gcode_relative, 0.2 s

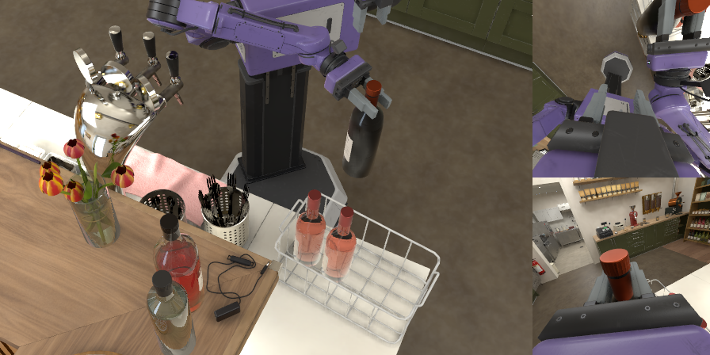R 564 -11 286, 92 38 -12, 38 -92 0, 33. L 389 33 364, -1 0 -100, 13 -99 0, 50. Camera 1415 -576 1486, -52 19 -83, 32 95 1

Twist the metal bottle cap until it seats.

T1 G91 G1 X-17.0 Y24.6 Z-34.5 A0.1 B-0.2 C2.4 S0.0
T2 G91 G1 X40.1 Y16.0 Z-17.9 A-0.2 B-0.1 C3.4 S49.6
